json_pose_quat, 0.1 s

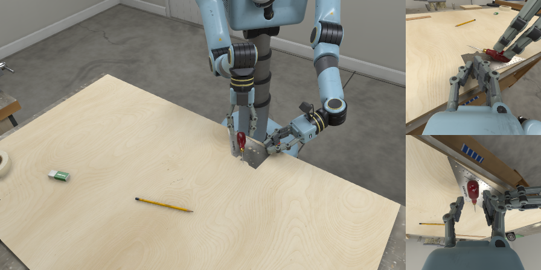R 603 -228 61, 29 -5 -96, 21 98 1, 42. L 664 -160 36, 24 -94 -26, -97 -25 0, 2. Camera 1296 -418 738, -72 7 -69, 15 99 -5
{"right": {"position": [0.603, -0.228, 0.061], "rotation": [0.149, 0.106, 0.983, -0.008], "gripper": 0.042}, "left": {"position": [0.664, -0.160, 0.036], "rotation": [0.373, 0.627, -0.486, 0.481], "gripper": 0.002}}

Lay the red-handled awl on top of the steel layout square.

{"right": {"position": [0.604, -0.229, 0.063], "rotation": [0.153, 0.108, 0.982, -0.006]}, "left": {"position": [0.664, -0.159, 0.029], "rotation": [0.370, 0.631, -0.487, 0.478], "gripper": 0.006}}
